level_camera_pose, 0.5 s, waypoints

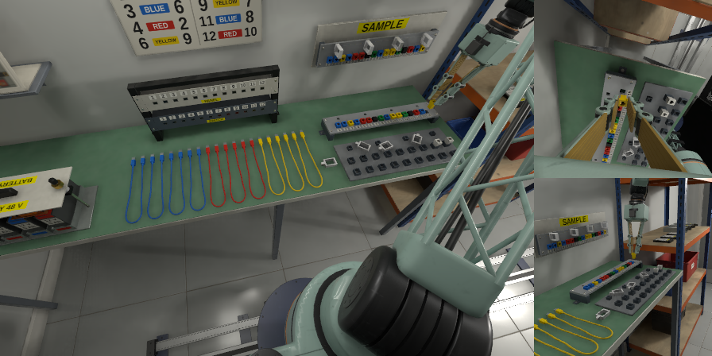R 676 613 779, -25 96 -9, 31 -1 -95, 20. Base. Camera 1579, 0 84 54, 100 0 0
R669653445475596491531499405020 B500500500

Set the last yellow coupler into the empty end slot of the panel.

R670657445474596494522500402013
